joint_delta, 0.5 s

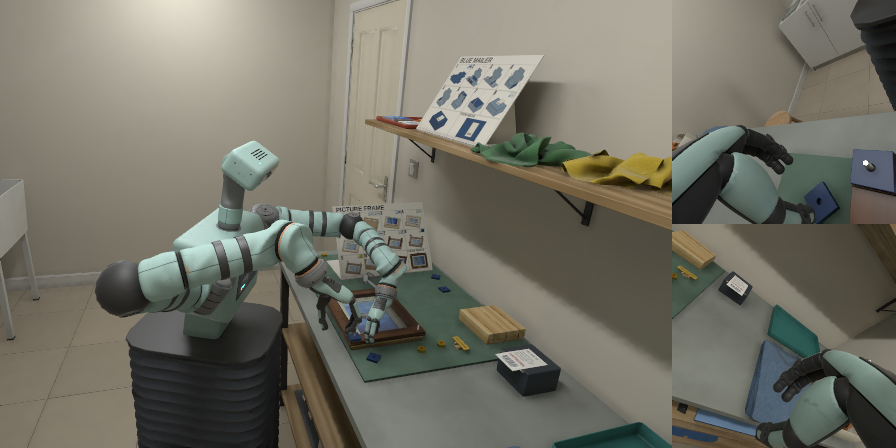R joints 65 119 -31 123 128 -79 57, 408 -358 1153, 0 0 -100, 100 3 0, 33, tips 13 17 105, 20 62 105, 6 62 105. L joints 88 42 -76 89 132 -66 -31, 479 -4 915, 0 0 -100, 23 97 0, 44, tips 13 -11 105, 20 -68 106, 5 -67 106. Torso joints 219. Base. Camera 488 -1128 1635, -11 94 -33, 99 14 5

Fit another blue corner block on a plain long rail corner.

R500500500500500500500499t500500499m500500500 L500466512443541442443501t500500500i500500500m500500500
